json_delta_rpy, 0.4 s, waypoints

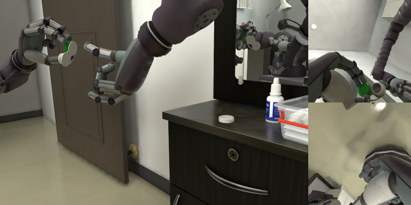R 507 -255 732, -12 99 -2, -5 -2 -100, 56, tips 15 -8 142, 15 91 140, 6 35 80, -9 32 70, -23 32 62. L 528 -155 781, 24 -96 -11, 33 18 -93, 23, tips 15 -23 139, 24 -60 140, 6 -61 140, -9 -37 57, -23 -35 52. Camera 92 -680 789, 81 54 -21, 55 -84 -4

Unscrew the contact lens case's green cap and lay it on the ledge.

{"right": {"position": {"x": 7.4, "y": -3.6, "z": -12.8}, "rotation": {"roll": 2.5, "pitch": -18.3, "yaw": 0.1}, "grip": 0.47, "thumb": {"thumb_x": -0.1, "thumb_y": 0.2, "thumb_z": -2.0}, "index": {"index_x": 0.0, "index_y": -6.2, "index_z": 0.0}, "middle": {"middle_x": 0.0, "middle_y": 0.0, "middle_z": -1.0}, "ring": {"ring_x": 0.0, "ring_y": 0.0, "ring_z": -1.0}, "little": {"little_x": 0.0, "little_y": 0.0, "little_z": 0.1}}, "left": {"position": {"x": 5.5, "y": -7.5, "z": -14.0}, "rotation": {"roll": 16.1, "pitch": 7.9, "yaw": 5.8}, "grip": 0.07, "thumb": {"thumb_x": 0.4, "thumb_y": -12.2, "thumb_z": -3.0}, "index": {"index_x": -1.0, "index_y": 5.0, "index_z": -1.4}, "middle": {"middle_x": -0.2, "middle_y": 6.3, "middle_z": -2.4}, "ring": {"ring_x": 0.0, "ring_y": 0.0, "ring_z": -0.1}, "little": {"little_x": 0.2, "little_y": 0.5, "little_z": 0.4}}}
